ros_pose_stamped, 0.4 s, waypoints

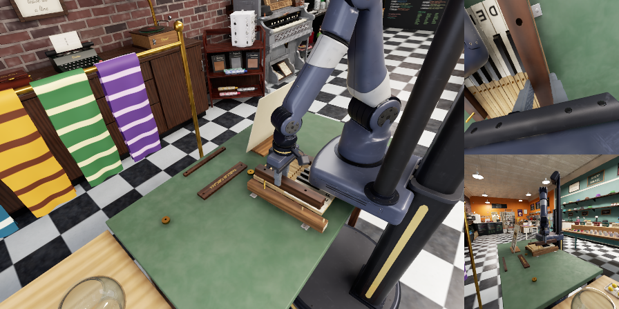R 211 256 132, 0 0 -100, 0 100 0, 29. Base. Camera -102 782 712, 56 -55 -61, -73 -68 -6
pose: {position: {x: 0.2108, y: 0.2560, z: 0.1317}, orientation: {x: -0.001, y: 1.000, z: 0.001, w: 0.001}}
gripper: {position: 0.0293}
base: {forward: 0.0000, left: 0.0000, turn_left: 0.000}

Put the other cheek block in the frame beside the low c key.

pose: {position: {x: 0.2102, y: 0.2563, z: 0.1272}, orientation: {x: 0.000, y: 1.000, z: 0.002, w: 0.001}}
gripper: {position: 0.0173}
base: {forward: -0.0002, left: -0.0001, turn_left: 0.000}
